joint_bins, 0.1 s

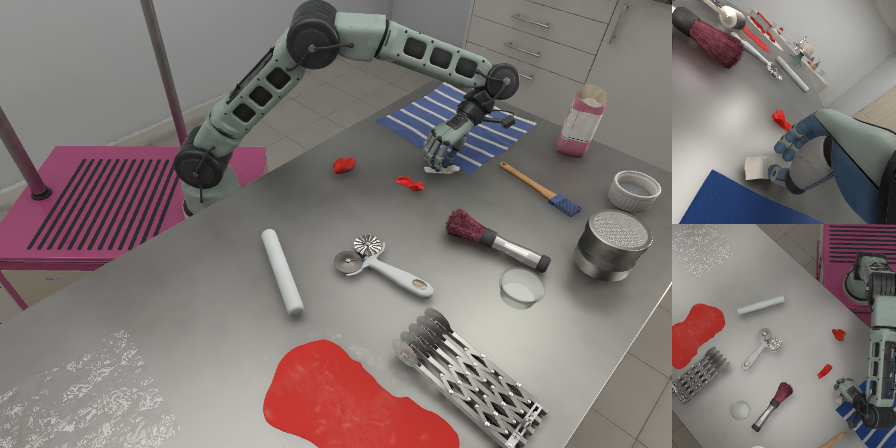R joints 6 37 3 73 -34 111 140, 864 -223 15, -20 -15 -97, -78 -58 25, 15, tips 13 28 103, 18 55 105, 3 55 105, -11 55 102, -23 57 91. Camera 626 -1106 697, -1 71 -71, 100 1 0

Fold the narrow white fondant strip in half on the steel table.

128 128 128 128 128 128 128 90 128 127 128 128 128 128 128 128 128 128 128 128 128 128 128
